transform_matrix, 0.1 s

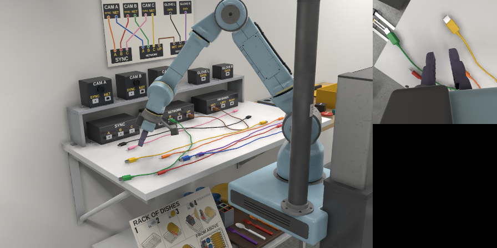R 454 353 948, 26 34 -91, 79 -61 0, 22. Base. Camera -605 1013 1401, 74 -60 -30, -64 -77 -4
matrix: 0.552 0.794 0.256 0.454 0.718 -0.608 0.338 0.353 0.424 -0.003 -0.906 0.948; gripper: 0.022
base: 0.000 0.000 0.000

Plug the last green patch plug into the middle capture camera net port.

matrix: 0.469 0.857 0.211 0.421 0.779 -0.514 0.359 0.400 0.416 -0.004 -0.909 0.946
